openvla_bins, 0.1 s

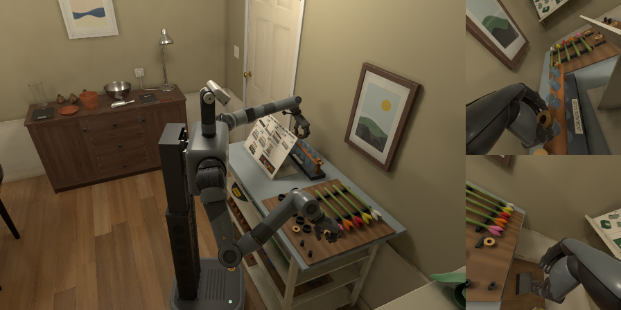R 371 335 1243, -2 83 56, 100 3 -1, 25, tips 17 26 123, 25 67 125, 6 68 125, -13 40 67. L 440 -127 2003, -3 85 53, -75 -36 55, 29, tips 16 -24 123, 26 -70 125, 6 -70 125, -14 -43 56. Base. Camera 1186, 0 -83 -56

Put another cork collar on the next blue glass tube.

128 128 128 128 128 128 67 128 128 128 128 128 128 128 128 128 128 128 128 128 128 128 128 128 128 39 128 128 128 128 128 128 128 128 128 128 128 128 128 128 128
